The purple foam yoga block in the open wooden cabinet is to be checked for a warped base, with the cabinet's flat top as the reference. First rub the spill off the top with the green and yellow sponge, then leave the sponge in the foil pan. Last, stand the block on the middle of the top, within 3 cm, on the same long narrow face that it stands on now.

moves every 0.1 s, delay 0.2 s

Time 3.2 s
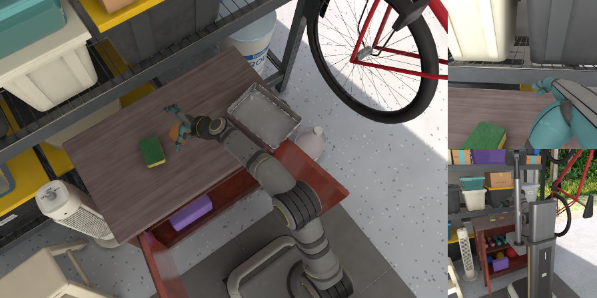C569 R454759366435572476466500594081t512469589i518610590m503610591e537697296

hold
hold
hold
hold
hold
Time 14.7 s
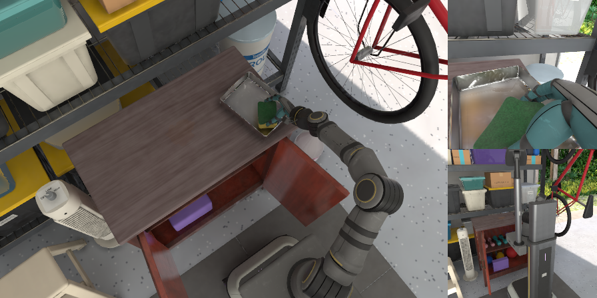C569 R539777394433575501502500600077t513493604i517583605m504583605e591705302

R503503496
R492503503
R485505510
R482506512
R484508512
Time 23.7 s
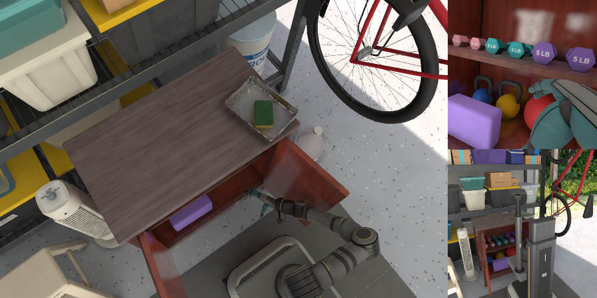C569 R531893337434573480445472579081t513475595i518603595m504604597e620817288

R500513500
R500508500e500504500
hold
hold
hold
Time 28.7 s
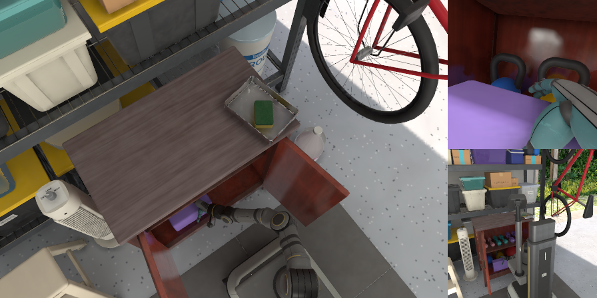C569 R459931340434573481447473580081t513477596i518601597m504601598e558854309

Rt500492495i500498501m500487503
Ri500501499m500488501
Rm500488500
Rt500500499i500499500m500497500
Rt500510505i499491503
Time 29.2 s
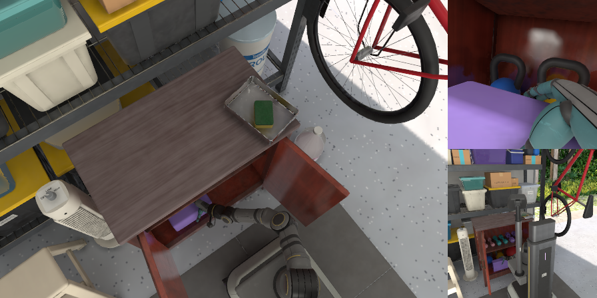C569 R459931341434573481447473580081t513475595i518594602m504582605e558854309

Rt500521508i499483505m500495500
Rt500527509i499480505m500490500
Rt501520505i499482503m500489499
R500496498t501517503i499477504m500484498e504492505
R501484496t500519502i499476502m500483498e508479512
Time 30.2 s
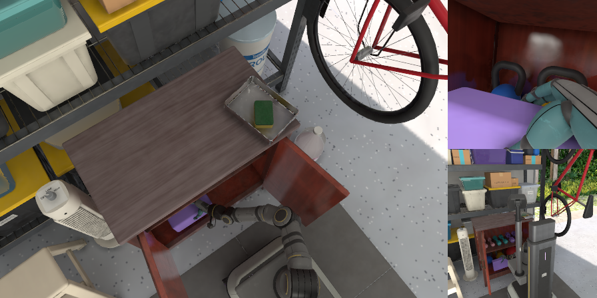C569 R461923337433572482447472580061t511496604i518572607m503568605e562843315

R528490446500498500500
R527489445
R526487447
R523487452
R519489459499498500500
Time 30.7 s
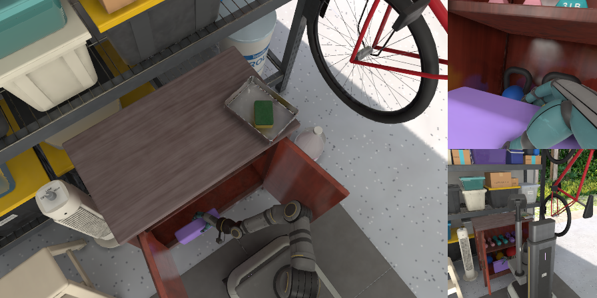C569 R472917317434573481446472580052t512501606i518567606m503565605e571835317

R513492471t502523500i499487498m500489498
R507495484
hold
Rt502522500i500488498m500491498
hold
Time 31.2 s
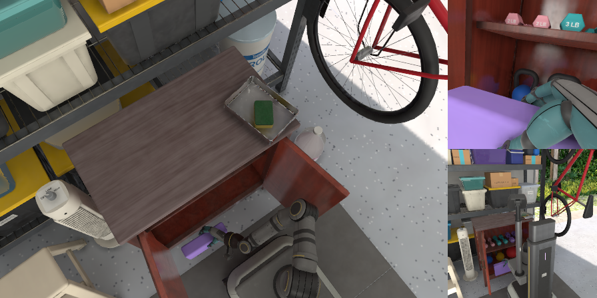C569 R478913303435573480445473579051t512502606i517567606m503564606e574833318

Rt501521500i500489498m501491499
Rt501520500m501492499
R500498500
R500493500e503492500
R500487500t501520500i500490499e503485500
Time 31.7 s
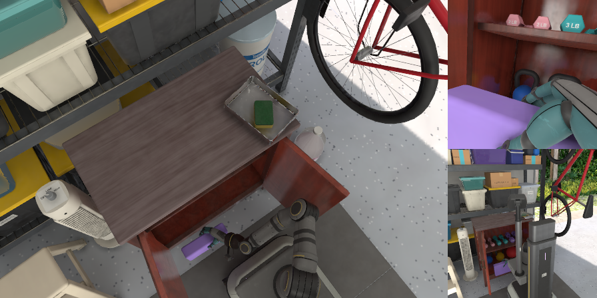C569 R478913303434573479445473579052t513501606i517567605m504564606e574833318

R500480500e502478500
R500474500e501471500
R500471500t501519500i500490499e501468501
R500472500e501469501
R500475500i500488498m500489498e501472500
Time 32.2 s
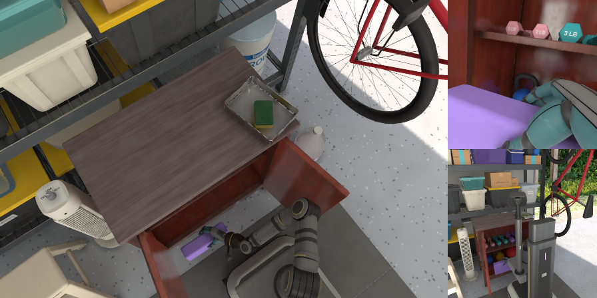C569 R478905303434573479445473579052t513501606i517567606m504564606e575825318

R500474500t501521499i500489498e501471500
R500474501t501521499m500490498e500470500
R500472501t501520500i500491499m500491498e500468501
R500475500t501519500i500492499m500492498e500471501
R500478500t501518500i500494499e500474500
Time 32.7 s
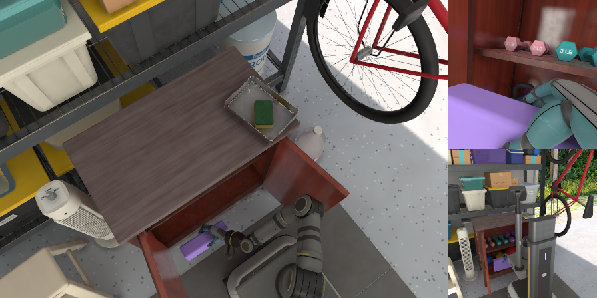C569 R478893303434573479445473579052t513500605i517566605m504563606e575813318

R500475500t501516500e501472500
R500474500t501515500i500495499m500493498e501470500
R500473500t500513501i500496500m500495499e501469500
R500472500t500512501i500497500e500469500
R500472501t500511501i500498500m500495499e500468501
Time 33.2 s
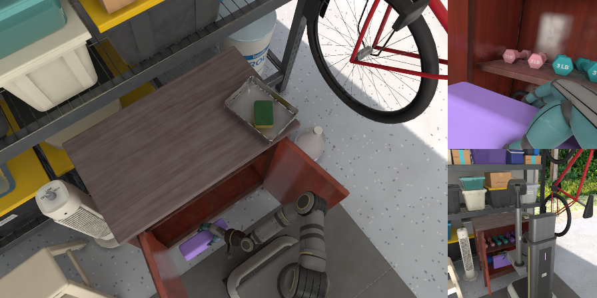C569 R478882303434573479445473579054t513499605i517567605m503563606e575802318

R500475501t500511501m500493498e501471501
R500477501t500511501e501474500
R500476500e501473500
R501475500t501513501i500496500e501471500
R501477500t501514501i500495500e500472500
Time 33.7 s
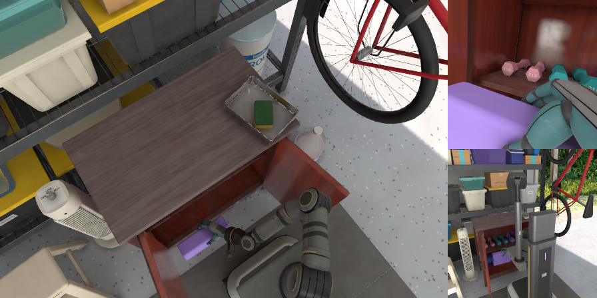C569 R478871303434573479445473579056t512498605i517568605m503564606e575791318

R500481500t501515501e499476500
R500488500t500515501e499483500
hold
hold
hold
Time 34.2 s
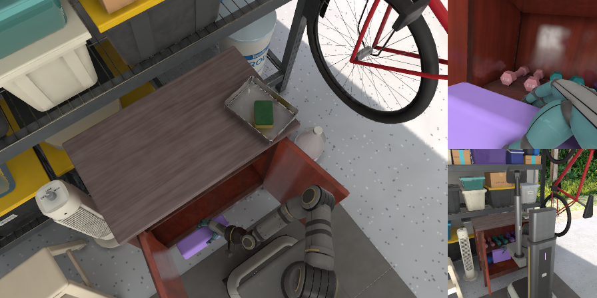C569 R478863303434573479445473579056t513497605i517568606m503564606e575784317

hold
R509489507
R519477513501500500500
R530464521
R536457524
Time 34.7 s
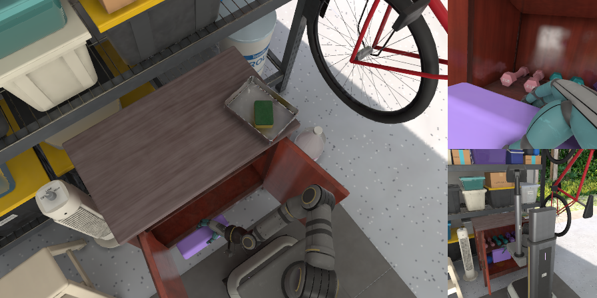C569 R479862303434573479445473579056t512498605i517568606m503564606e575783318

R539453527
R540451527501500500500
R540449527
R539448526501499500500
R536446524e542450455
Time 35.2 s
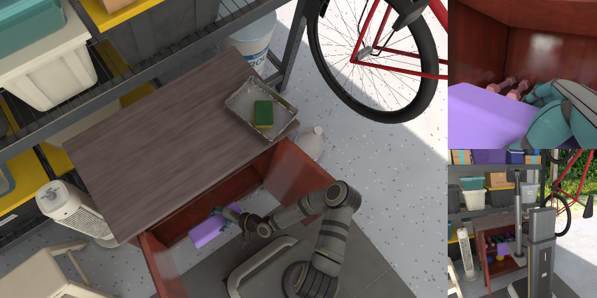C569 R494842315434573481445471579056t512498605i517568606m503564606e594758312

R533443522e540456449
R528440519e536463446
R524438516501500500500e529466444
R520436514e512457446
R516434511501501500500e488440447
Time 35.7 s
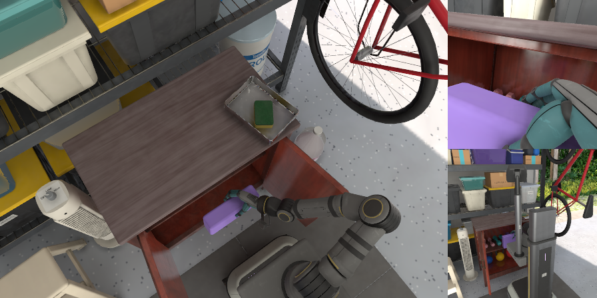C569 R508818324435573480444471578056t512498605i517568606m503564606e609740292

R511432507e465429446
R506432504e451430443
R503432502e448443441
R502433501e455460444
R503434501e469476449
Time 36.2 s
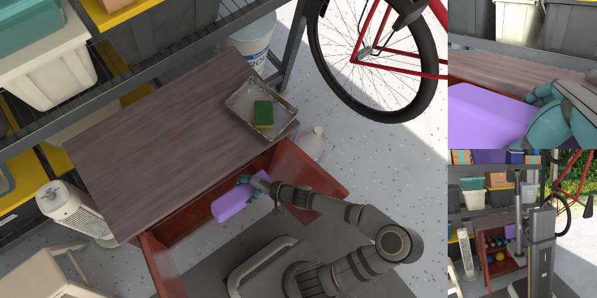C569 R514792329435574483445469578056t512498605i517568606m503564606e603719274

R503433502498499501500e485489456
R504431503e500500466
R502431506e508504477
R494437515e499500494
R482447525
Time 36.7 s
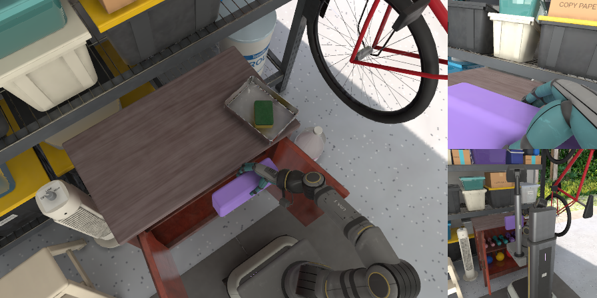C569 R516761329435574481444471578056t512498605i517568606m503564606e592709252

R467467536
R458486543e438482534
R457498542500500500500e414485529
R460501538e395493520
R463501535e394507518
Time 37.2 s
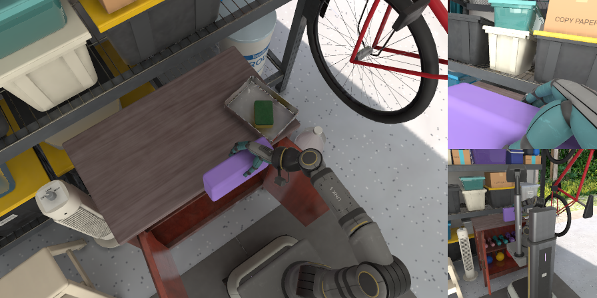C569 R506744341435573480444472578056t512498605i517568606m503564606e575704261

R460502539
R455505545502500501500
R451508548
R449509550
R450508550
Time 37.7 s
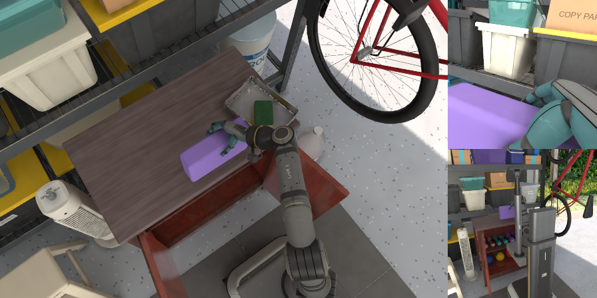C569 R489744357436574481444471577056t512498605i517568606m503564606e536711272

R450507548
R456507543e482547544
R462509537e490545540
R472513527e495536530
R481516518e497527520
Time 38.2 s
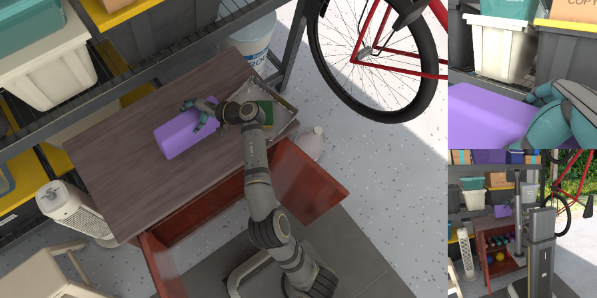C569 R468747376436574480443472577056t512498605i517568606m503564606e525730292

R489518510
R495518505
R498514502
hold
hold
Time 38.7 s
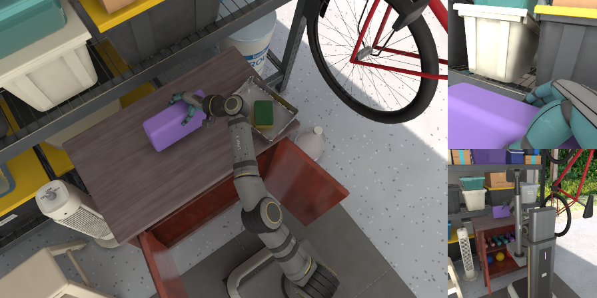C569 R461754382435574481444471577056t512498605i517568606m503564606e524738297

hold
hold
hold
hold
R502500500
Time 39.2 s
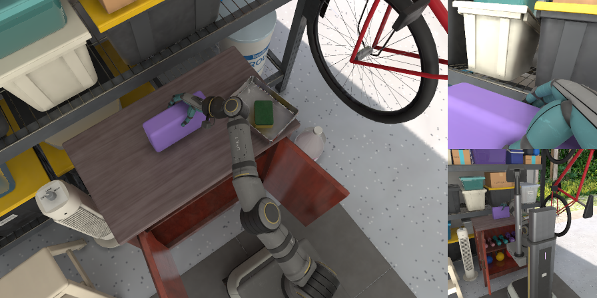C569 R461756383435574481444471578056t512498605i517568606m503564606e523739297

hold
R502500500
hold
hold
Rt500508501i500497500m500496499
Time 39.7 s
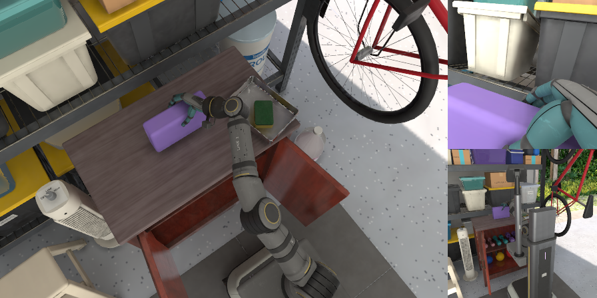C569 R461755383435574481444471577056t512498605i517568606m503564606e524738297

Rt500501500i500499500m500499500
Rt500499500i500501500m500501500
Rt500499500i500502500m500502500
Rt500499501i500503500m500502500
Rt501499501i500503500m500502500
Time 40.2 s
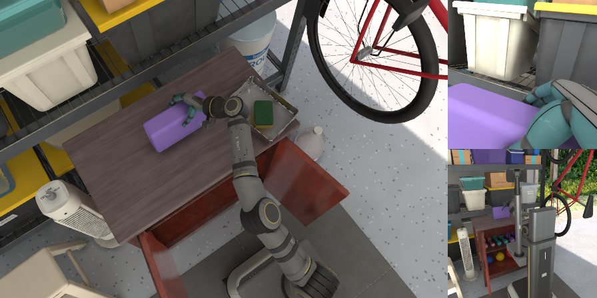C569 R461755383435574481444471578060t512495604i517569606m503566606e524738297

Rt501494498i500512499m500511499
Rt501488494i500517498m500519499
Rt501483491i500521495m501527495
Rt501483490i500518493m500523493
Rt499487490i500516491m500516492
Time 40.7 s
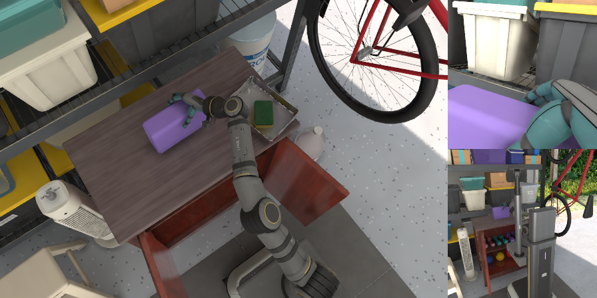C569 R461755383435574481444471578081t513486601i517585605m503582606e524738297

Rt499492493i500511493m500511493
Rt499496495
Rt500497496
R501495499t500499498m500501499
R502481499
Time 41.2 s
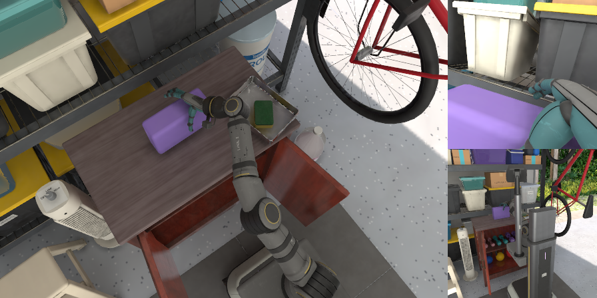C569 R462755383435574481444471578081t512469590i517604595m503605596e524738297

R506468495e504494499
R512460490t500500501
R522461482
R535467474t500501501
R544475468t500502502
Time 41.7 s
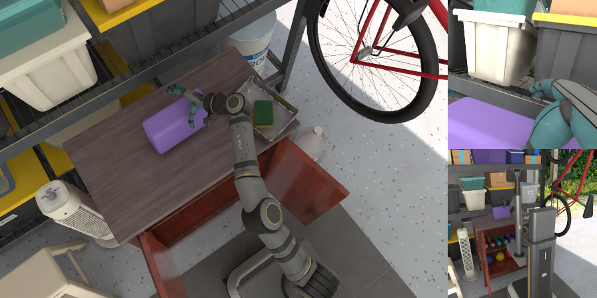C569 R464745381435574481444471578081t513469589i517605594m503606595e524735294

R548480465t500502502
R546484466t500503503
R540488471t500503503
R530492479
R518497488
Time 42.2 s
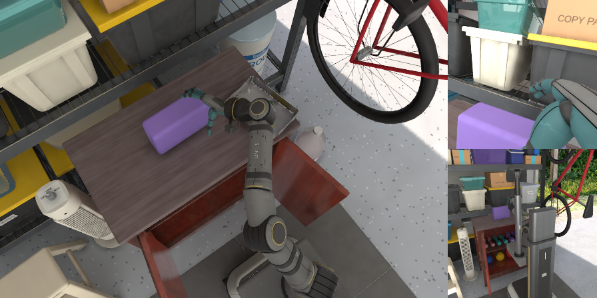C569 R481734368434573482445470578081t513471592i517605594m503606595e525722280

hold
hold
R501501500
hold
hold
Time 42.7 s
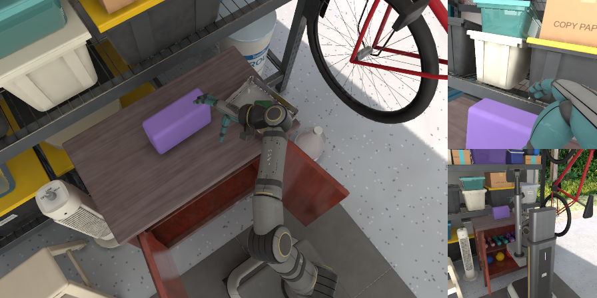C569 R487733364435574481444470578081t513473594i517605594m503606595e527720277

hold
hold
hold
hold
hold
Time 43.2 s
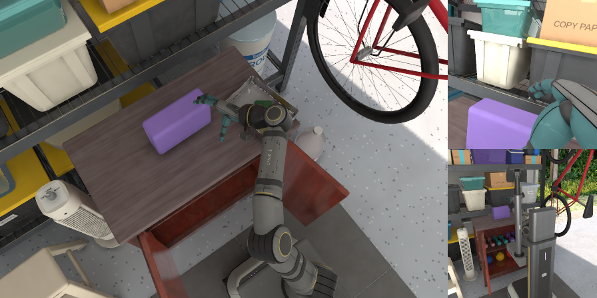C569 R487733364435574481444471578081t513473594i517605594m503606595e527720277

hold
hold
hold
hold
hold
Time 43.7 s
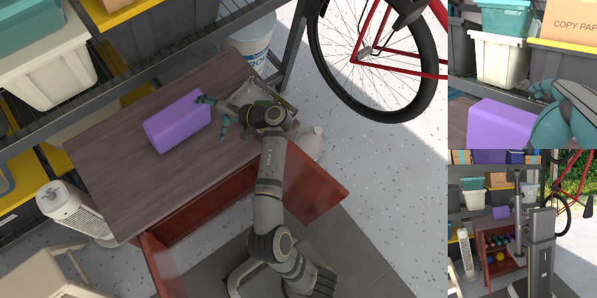C569 R487733364435574481444471578081t513473594i517605594m503606595e527720277

hold
hold
hold
hold
hold
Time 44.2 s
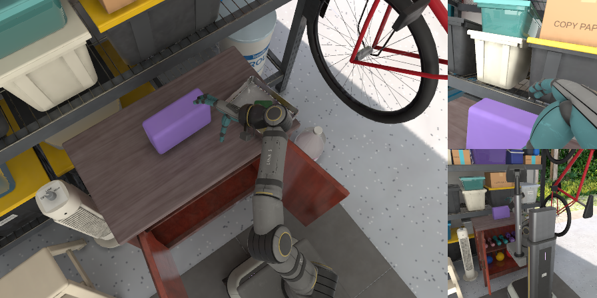C569 R487733364435574481444471578081t513473594i517605594m503606595e527720277

done
